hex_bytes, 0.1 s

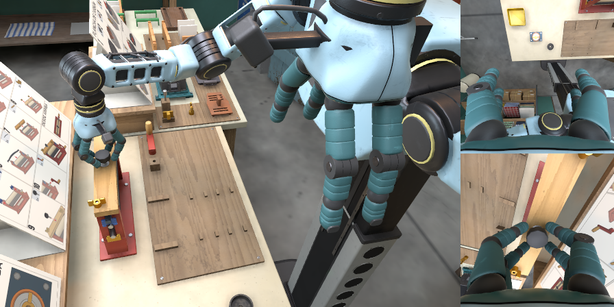R -259 608 605, 0 100 0, -81 0 -59, 25, tips 19 -21 131, 19 20 131, -19 20 130, -19 -20 131. L 98 218 232, 0 100 0, -22 0 98, 112, tips 19 66 131, 19 -66 131, -19 -66 131, -19 66 131. Base. Camera 1636, 5 69 72, 100 -7 0

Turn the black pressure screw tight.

8008007F780280653AC88800800800800800800800800800800800800800800800800800800000800800800800800800800800800800800800800800800
